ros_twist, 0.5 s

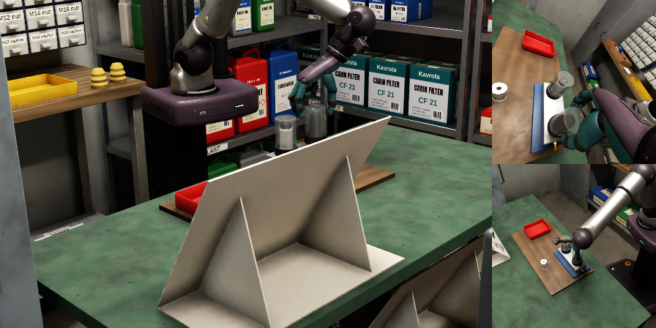R 541 75 141, 0 0 -100, -39 -92 0, 57, tips 15 11 125, 24 82 125, 6 83 126, -10 40 66, -21 39 59. Base. Camera 1926 -962 629, -81 49 -34, 53 85 -3

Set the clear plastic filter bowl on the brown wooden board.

twist: {linear: {x: 0.000, y: 0.001, z: 0.000}, angular: {x: 0.00, y: 0.00, z: -0.01}}
gripper: {position: 0.031}
thumb: {thumb_x: 0.001, thumb_y: 0.007, thumb_z: 0.000}
index: {index_x: -0.001, index_y: -0.011, index_z: 0.000}
middle: {middle_x: 0.000, middle_y: -0.013, middle_z: 0.000}
ring: {ring_x: 0.000, ring_y: 0.000, ring_z: 0.000}
little: {little_x: 0.000, little_y: 0.000, little_z: 0.000}
cmd_vel: {linear: {x: 0.000, y: 0.000}, angular: {z: 0.000}}
